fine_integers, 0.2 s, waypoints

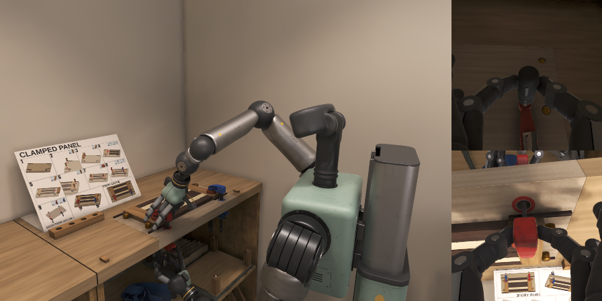R 571 37 913, 42 -7 -90, 18 98 1, 18, tips 0 -20 144, 23 78 145, 0 16 146, -23 77 145. L 628 15 699, 86 -11 50, 13 99 0, 16, tips 0 19 144, 23 -82 143, 0 -15 145, -23 -82 143. Base. Camera -67 885 1413, 42 -87 -24, -90 -44 1
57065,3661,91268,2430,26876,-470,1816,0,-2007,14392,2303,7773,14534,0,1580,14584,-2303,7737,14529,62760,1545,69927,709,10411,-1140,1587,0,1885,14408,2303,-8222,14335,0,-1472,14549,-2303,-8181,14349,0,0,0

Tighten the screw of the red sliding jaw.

57143,3619,91148,2382,26892,-485,327,0,391,13295,2303,7763,14542,0,-2013,12585,-2303,7801,14554,62832,1084,69927,-288,10436,605,141,0,-567,13235,2303,-7965,14419,0,1968,12540,-2303,-7873,14503,0,6,6
